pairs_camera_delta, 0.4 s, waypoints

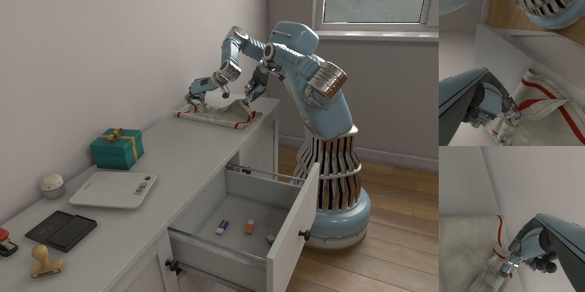R -94 -194 1491, 13 52 85, -99 -2 16, 14, tips 17 62 127, 16 115 127, 7 70 82, -9 63 72, -21 60 63. L 114 -191 1402, -75 66 1, -18 -20 -96, 0, tips 18 -81 126, 18 -96 127, 7 -71 80, -9 -65 58, -22 -62 51. Camera 806, -7 -88 -48

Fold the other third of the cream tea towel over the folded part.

R: position x=+3 y=+19 z=+11 rotation rx=+0.1 ry=+0.4 rz=+0.2 grip=-1 thumb thumb_x=-1 thumb_y=+1 thumb_z=+0 index index_x=+0 index_y=+0 index_z=+0 middle middle_x=+0 middle_y=-1 middle_z=+0 ring ring_x=+0 ring_y=+0 ring_z=+0 little little_x=+1 little_y=+0 little_z=+0 | L: position x=+0 y=+0 z=+0 thumb thumb_x=-1 thumb_y=-11 thumb_z=-5 index index_x=+3 index_y=+16 index_z=-6 middle middle_x=+0 middle_y=+1 middle_z=-3 ring ring_x=+0 ring_y=+0 ring_z=+0 little little_x=+1 little_y=+0 little_z=+0
